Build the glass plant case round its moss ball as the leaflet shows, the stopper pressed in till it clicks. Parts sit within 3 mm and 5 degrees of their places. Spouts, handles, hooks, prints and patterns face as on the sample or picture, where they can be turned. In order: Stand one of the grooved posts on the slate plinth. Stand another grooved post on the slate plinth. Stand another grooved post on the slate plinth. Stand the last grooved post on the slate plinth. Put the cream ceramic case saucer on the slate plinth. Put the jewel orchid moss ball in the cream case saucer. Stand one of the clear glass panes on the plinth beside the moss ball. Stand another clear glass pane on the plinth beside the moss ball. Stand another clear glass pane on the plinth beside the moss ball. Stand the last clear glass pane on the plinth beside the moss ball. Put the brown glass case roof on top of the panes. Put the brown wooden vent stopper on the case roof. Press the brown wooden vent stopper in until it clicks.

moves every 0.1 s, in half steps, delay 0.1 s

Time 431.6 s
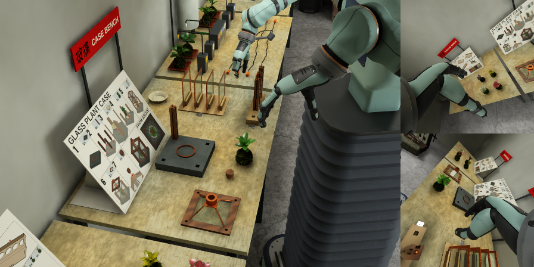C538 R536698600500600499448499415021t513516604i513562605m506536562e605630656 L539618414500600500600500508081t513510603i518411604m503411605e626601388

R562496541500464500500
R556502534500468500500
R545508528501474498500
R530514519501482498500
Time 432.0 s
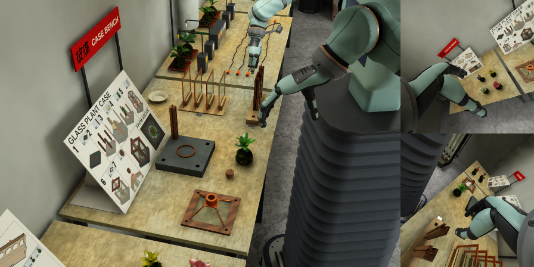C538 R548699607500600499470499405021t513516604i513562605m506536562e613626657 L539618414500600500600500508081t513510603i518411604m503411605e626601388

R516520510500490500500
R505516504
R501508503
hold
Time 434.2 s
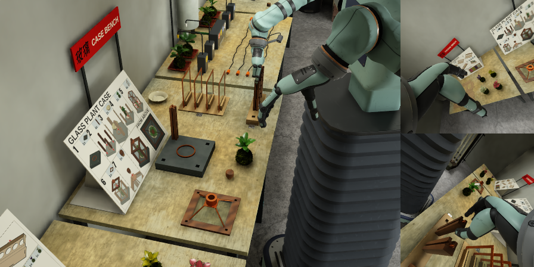C538 R550712608501600500474500403020t513517604i513562605m506536562e613636654 L539618414500600500600500508081t513510603i518411604m503411605e626601388

Rt500504500i500496500
R500498500t500503500i500497500
Rt500503500i500497500
R500498500t500503500i500497500
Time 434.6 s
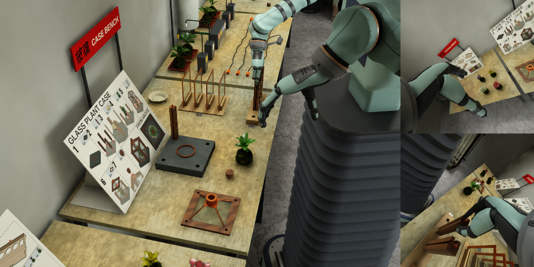C538 R550712608501600500474500403012t513522604i513557605m506536562e613637654 L539618414500600500600500508081t513510603i518411604m503411605e626601388

Rt500504500i500497500
Ri500497500
Rt500504500i500496500
Rt500503499
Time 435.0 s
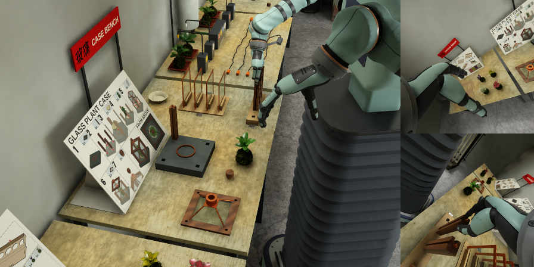C538 R550712608501600500474500403009t513525604i513555605m506536562e613637654 L539618414500600500600500508081t513510603i518411604m503411605e626601388

Rt501512496i502488496m500500498
Rt502520492i504480492m500500497
R500492500t502522491i504479490
R500484500t502523491i503479491m500500497
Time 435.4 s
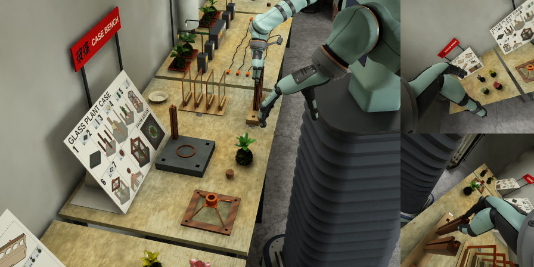C538 R550712608501600500474500403006t513526604i515553605m506536559e613636654 L539618414500600500600500508081t513510603i518411604m503411605e626601388

R500476500i502479491m500500497
R502472501
R503474499m500500497
R501484498
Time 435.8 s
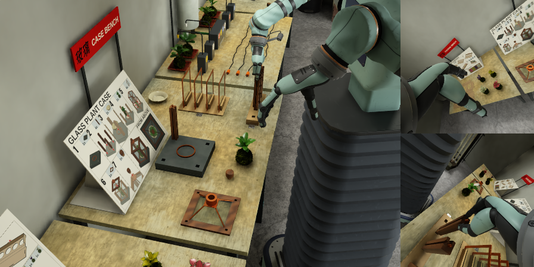C538 R550707608501600500474500403006t513527604i513552605m506537556e613632656 L539618414500600500600500508081t513510603i518411604m503411605e626601388

R500492500
Rt504522491m500501498
hold
hold
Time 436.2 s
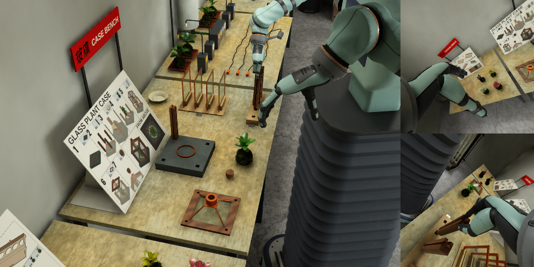C538 R550707608501600500474500403006t513527604i513553605m506537554e613632656 L539618414500600500600500508081t513510603i518411604m503411605e626601388

R500494500t502519493i503482493m500501499
R500488500t502517494i503484494
R495478496500502500500t501515495i502485495
R487470489500506500500t501514495i502486495
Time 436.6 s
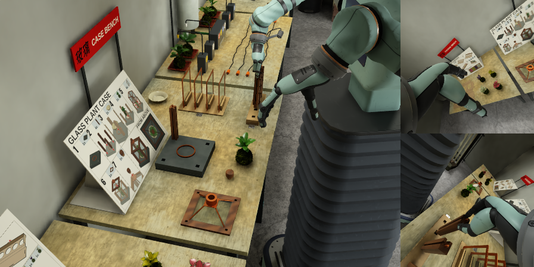C538 R549704608501600500474500404007t514526604i514553605m506538553e613630656 L539618414500600500600500508081t513510603i518411604m503411605e626601388

R468466476500514500500t501513496i502487496
R449464463500524500500i502487496
R436464452500532500500t501512496i502488496
R429466448499536502500
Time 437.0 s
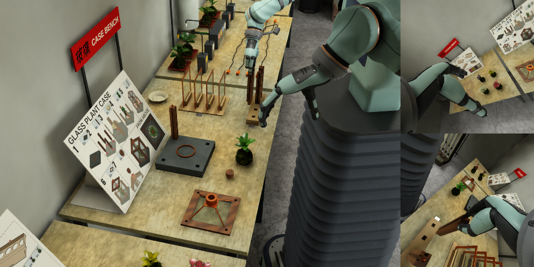C538 R539697601501600501457501410007t514526604i513553605m506538553e605628656 L539618414500600500600500508081t513510603i518411604m503411605e626601388

R430468446499536502500
R435472448500536500500
R449480457499536502500
R464488464497538501500t501511497e474542483
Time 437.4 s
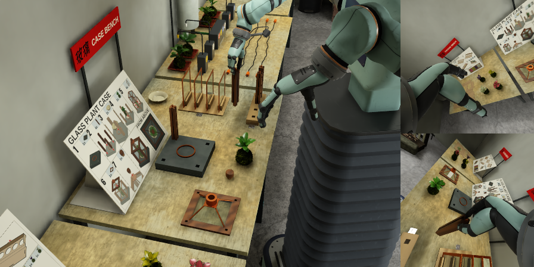C538 R524692590501600501434501425007t514526604i513553605m506538553e593634653 L539618414500600500600500508081t513510603i518411604m503411605e626601388

R473494469497538501500
R476496471499536502500
R478496471500536500500
R478498471500538500500
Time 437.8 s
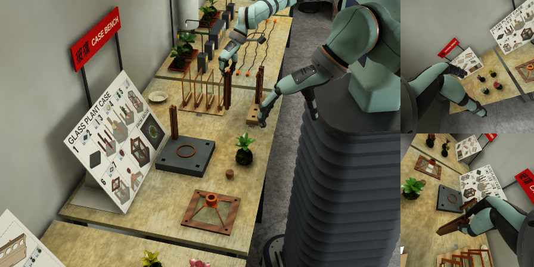C538 R518691583501600500416501446007t514526604i513553605m506538553e588643649 L539618414500600500600500508081t513510603i518411604m503411605e626601388

R477498469500538500500
R474496466500538500500
R470496458500536500500
R470498453500536500500
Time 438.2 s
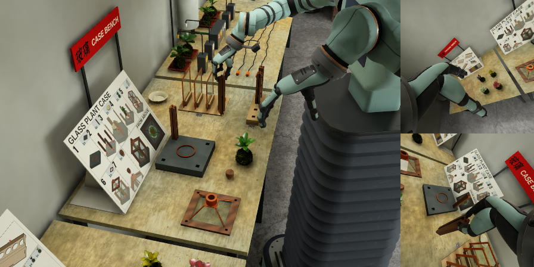C538 R512691575501600500404501473008t514526604i513553605m506538553e580653640 L539618414500600500600500508081t513510603i518411604m503411605e626601388

R469500449499536502500
R471502448499538502500
R475510449500538500500
R479518450502536501500
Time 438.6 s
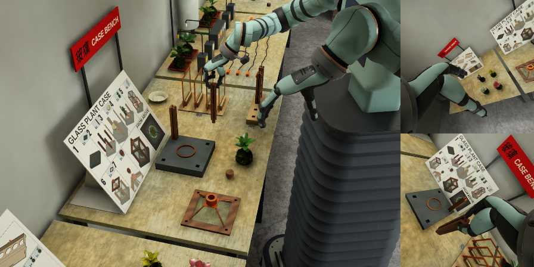C538 R505693563501600499400501502008t514526604i513553605m506538553e569663624 L539618414500600500600500508081t513510603i518411604m503411605e625601388

R485522452502534501500
R487522457500532500500
R490520467499524502500
R495518479499516502500
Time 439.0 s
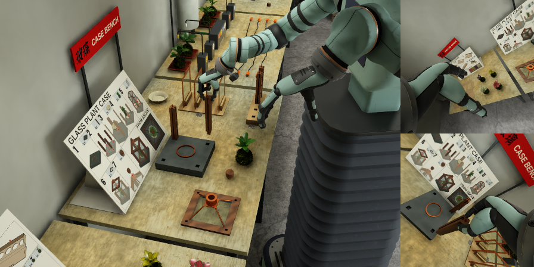C538 R501699554501600500403501525008t514526604i513553605m506538553e565670609 L539618413500600500600500508081t513510603i518411604m503411605e626601388

R500516494
R502514501
R503510503
R503508503
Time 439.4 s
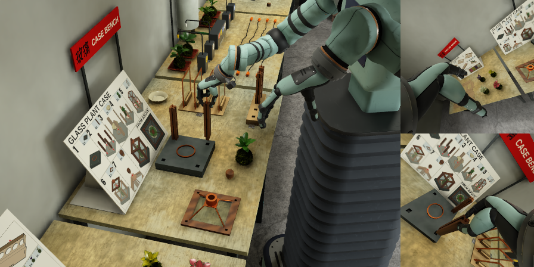C538 R501702552500600500404500528008t514526604i513553605m506538553e565671607 L539618414500600500600500508081t513510603i518411604m503411605e626601388

R501504503
R501500503
hold
hold
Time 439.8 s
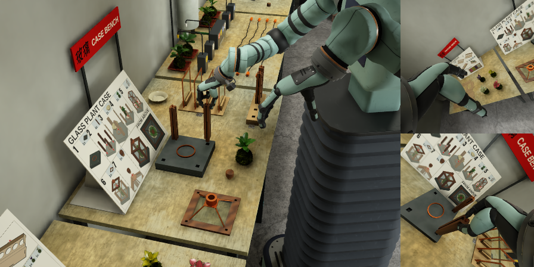C538 R501703552500600500404500528008t514526604i513553605m506538553e565671607 L539618413500600500600500508081t513510603i518411604m503411605e626601388

hold
hold
hold
hold
hold
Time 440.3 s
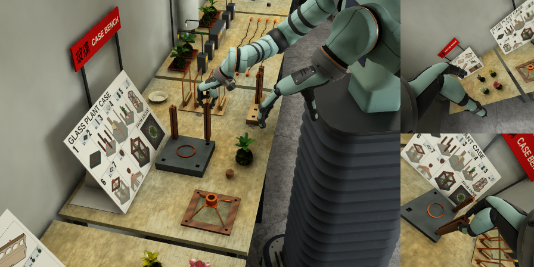C538 R501703552500600500404500528008t514526604i513553605m506538553e565671607 L539618414500600500600500508081t513510603i518411604m503411605e626601388

hold
hold
R503496503
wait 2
R503502503
R502506505
R502510505
R501514504
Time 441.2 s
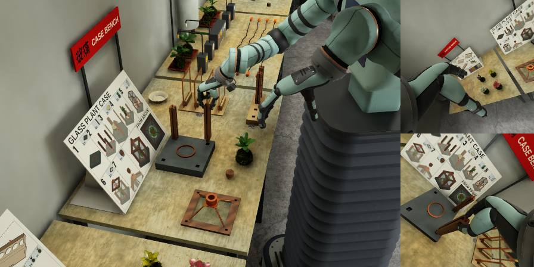C538 R501705553500600500404500528008t514526604i513553605m506538553e566672608 L539618414500600500600500508081t513510603i518411604m503411605e626601388

R501516503
R501512503i501489497
R503506503
R503502503
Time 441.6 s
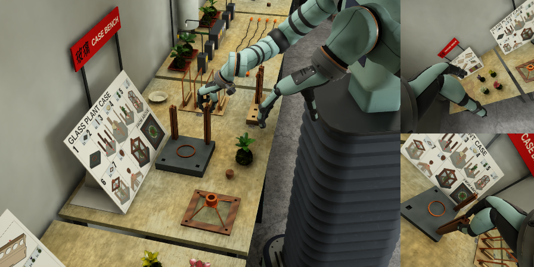C538 R501708553500600500404500528007t514526604i513553605m506538553e566672608 L539618414500600500600500508081t513510603i518411604m503411605e626601388

hold
hold
R501508503t501515495i502486495
R501516503t502525490i504477490m500499501
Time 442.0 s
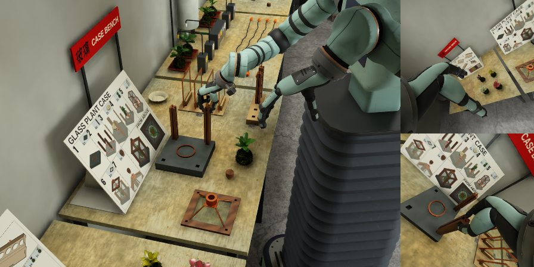C538 R501708553500600500404500528007t514526604i513553605m506538553e567672608 L539618413500600500600500508081t513510603i518411604m503411605e626601388

R501524503t503529486i505473486
R501532503i505473486
R503528503i504472486m500500499
R501518503
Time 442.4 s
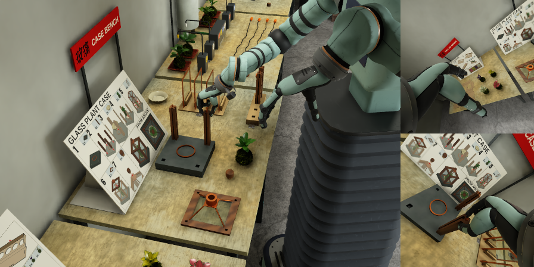C538 R501712553500600500404500528005t513527603i514552605m506537553e567672608 L539618413500600500600500508081t513510603i518411604m503411605e626601388

R501512503
R501508504
R501508504
hold
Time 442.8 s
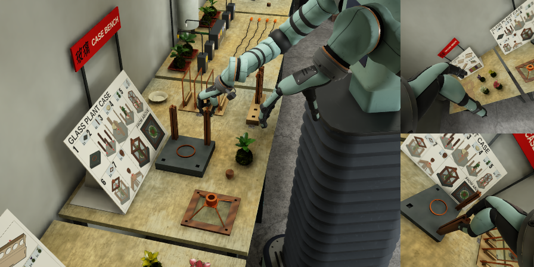C538 R501712553500600500404500528005t513527603i513552605m506537552e567672608 L539618414500600500600500508081t513510603i518411604m503411605e625601388

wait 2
Rt501515495i502485495
Rt500499500i500499500
Ri500501500
Rt500499500i500501500
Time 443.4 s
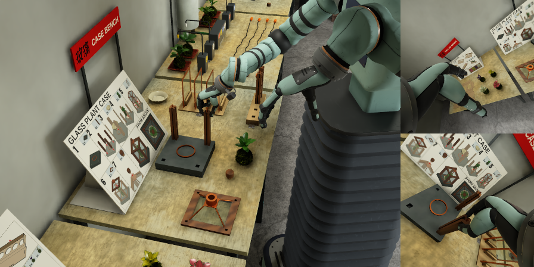C538 R501713553500600500404500528008t512525604i513554605m506537552e567673608 L539618413500600500600500508081t513510603i518411604m503411605e625601388

Rt500499500i500501500
Rt500498500i500502500
Rt500492500i500508500m500499504
Rt501491500i500508500m500499506
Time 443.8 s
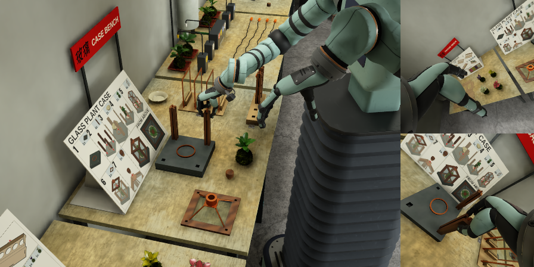C538 R501713553500600500404500528013t512522604i513557605m506537553e567673608 L539618414500600500600500508081t513510603i518411604m503411605e625601388

Rt501494500i500505500m500498506
Rm499500505
R501494503t500500501m499501504
R501490503
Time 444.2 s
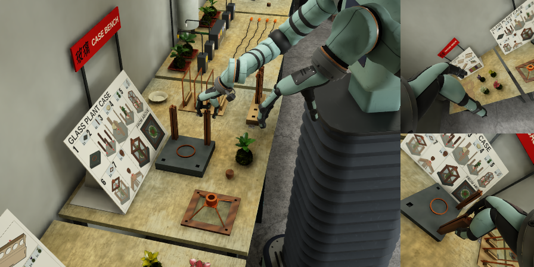C538 R501713553500600500404500528021t513516604i513562605m505536560e567673608 L539618414500600500600500508081t513510603i518411604m503411605e626601388

R501480503m500500502
R501464503
R504446501500498500500m500500501e490490503
R504432501500492500500e487484508
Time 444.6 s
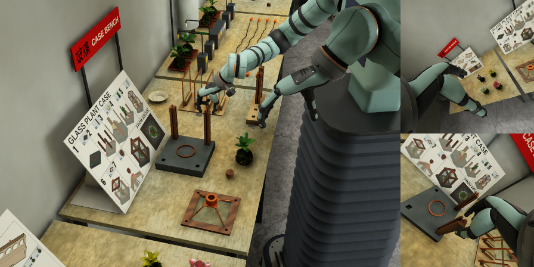C538 R501706553500600499404501527021t513516605i513562605m505536562e566672608 L539618414500600500600500508081t513510603i518411604m503411605e626601388

R503428503500484500500e486482516
R502434505500476500500
R506450508500468500500
R509470511500464500500
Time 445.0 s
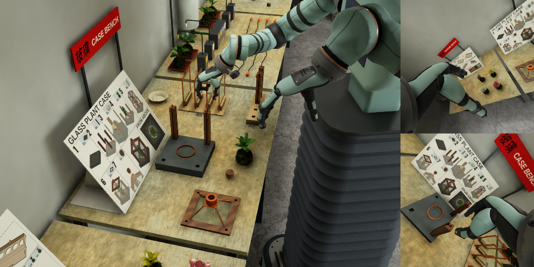C538 R501692554500600500400500509021t513516605i513562605m505537562e563667613 L539618413500600500600500508081t513510603i518411604m503411605e626601388

R512486515500464500500
R513494517498464499500
R513496517498464499500
R511498517500464500500
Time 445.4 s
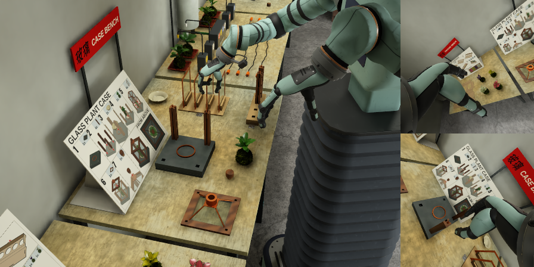C538 R504691557500600500402500481021t513516605i513562605m505537562e566662623 L539618414500600500600500508081t513510603i518411604m503411605e626601388

R512498515500464500500
R512496515498464499500
R511496517498462499500
R513498517500462500500
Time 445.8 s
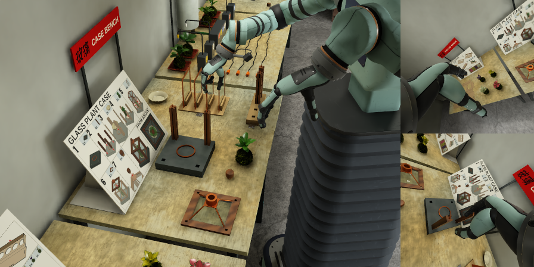C538 R506691560501600500411500454021t513516605i513562605m505537562e569657631 L539618414500600500600500508081t513510603i518411604m503411605e626601388

R513498517500464500500
R512496515500464500500
R512496515500464500500
R512498515500464500500
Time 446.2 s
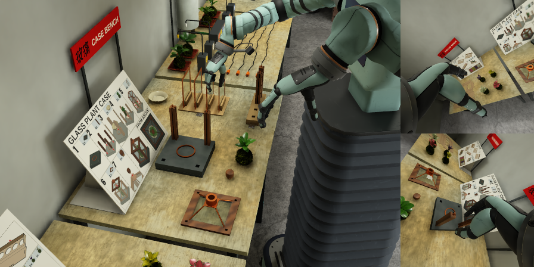C538 R508691563500600500428500431021t513516605i513562605m505537562e571652636 L539618414500600500600500508081t513510603i518411604m503411605e626601388

R511498517500464500500
R511496517498464499500
R512496515498464499500
R514498515500462500500
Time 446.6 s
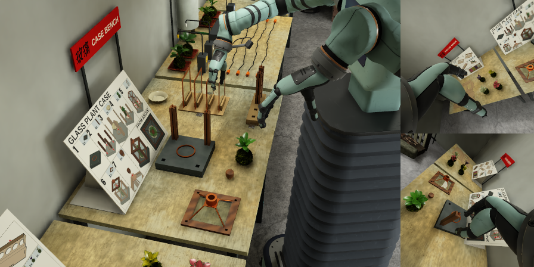C538 R511690566501600500450500414021t513516605i513562605m505537562e571648639 L539618414500600500600500508081t513510603i518411604m503411605e626601388

R514498515500462500500
R512498515500464500500
R512498515500464500500
R512498515500464500500
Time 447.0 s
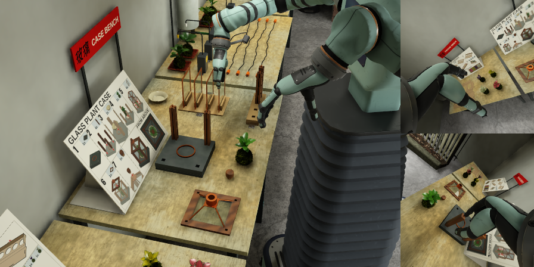C538 R513691569501600500476500403021t513516605i513562605m505537562e571646640 L539618414500600500600500508081t513510603i518411604m503411605e626601388

R512496515500462500500
R512496515500462500500
R514498515500464500500
R514498515500464500500
